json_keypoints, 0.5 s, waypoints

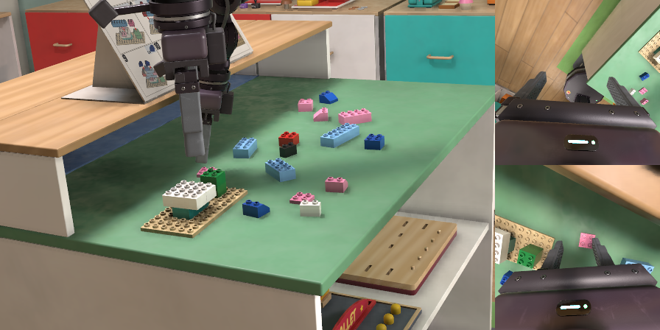R 620 -212 53, 19 6 -98, 20 -98 -2, 52. L 492 282 247, 0 0 -100, 26 -97 0, 110. Base. Camera 241 1167 519, 20 -92 -33, -98 -18 -8
{"right": {"points": [597.5, -218.6, 170.6, 612.9, -176.8, 53.6, 626.9, -246.9, 52.2]}, "left": {"points": [491.8, 282.2, 366.5, 509.0, 219.0, 246.8, 475.6, 344.7, 246.3]}, "base": [0.0, 0.0, 0.000]}

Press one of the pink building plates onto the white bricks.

{"right": {"points": [603.6, -230.0, 147.5, 630.0, -195.6, 30.1, 626.4, -267.0, 30.1]}, "left": {"points": [491.8, 282.5, 366.5, 509.0, 219.3, 246.8, 475.5, 344.9, 246.2]}, "base": [-0.1, -0.2, 0.000]}
